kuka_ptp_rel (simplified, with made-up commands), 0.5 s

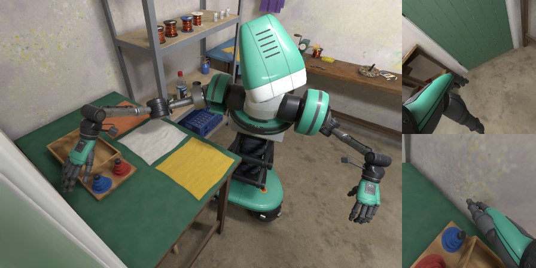R joints 89 57 -28 68 58 -85 0, 673 -504 884, 0 0 -100, 100 -9 0, 29, tips 61 100 75, 26 141 100, 4 147 108, -18 136 106, -41 113 94. L joints -27 19 63 138 68 -76 -20, 311 459 684, 0 0 -100, -100 0 0, 96, tips 15 12 123, 21 -106 124, 4 -106 125, -13 -107 122, -28 -104 102. Torso joints 76. Base. Camera 930 43 1488, -67 -29 -68, -38 92 -1

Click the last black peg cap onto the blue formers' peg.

R: GRIP(0.0)
R: SET_thumb({thumb_x -31.2, thumb_y -53.9, thumb_z 10.0})
R: SET_index({index_x -9.9, index_y -91.6, index_z 28.0})
R: SET_middle({middle_x 1.7, middle_y -105.6, middle_z -27.7})
R: SET_ring({ring_x 7.7, ring_y -99.4, ring_z -31.5})
R: SET_little({little_x 18.3, little_y -80.3, little_z -15.5})
